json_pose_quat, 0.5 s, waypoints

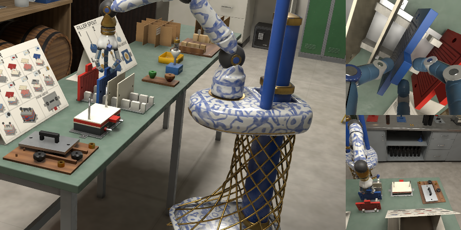R 572 -96 996, 0 -1 -100, 86 -51 0, 31, tips 0 -24 147, 20 12 147, -20 12 147. Base. Camera 775 1931 1635, -23 -90 -38, -97 21 8
{"arm": {"position": [0.572, -0.096, 0.996], "rotation": [0.003, 0.870, 0.493, -0.001], "gripper": 0.031, "thumb": [0.000, -0.024, 0.147], "index": [0.020, 0.012, 0.147], "middle": [-0.020, 0.012, 0.147]}, "base": [0.000, 0.000, 0.000]}

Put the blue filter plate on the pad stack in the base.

{"arm": {"position": [0.572, -0.096, 0.997], "gripper": 0.011, "thumb": [0.000, -0.014, 0.147], "index": [0.011, 0.006, 0.147], "middle": [-0.011, 0.006, 0.147]}}
